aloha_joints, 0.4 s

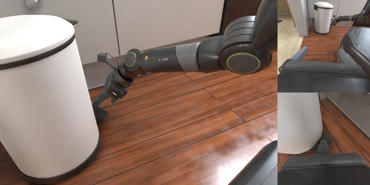R joints 21 24 51 -118 38 -54, 635 -376 76, 68 26 -69, 35 -94 0, 0. L joints -52 69 120 -22 34 -123, 254 327 290, 54 -76 -36, -81 -59 1, 110. Torso joints 107. Camera 271 68 488, 34 -75 -57, -93 -37 -7
[-0.901, 1.202, 2.093, -0.392, 0.587, -2.148, 1.00, 0.358, 0.422, 0.889, -2.052, 0.672, -0.943, 0.00, 0.107]

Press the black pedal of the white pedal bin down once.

[-0.901, 1.202, 2.092, -0.392, 0.587, -2.148, 1.00, 0.370, 0.406, 0.853, -2.043, 0.652, -0.972, 0.00, 0.107]
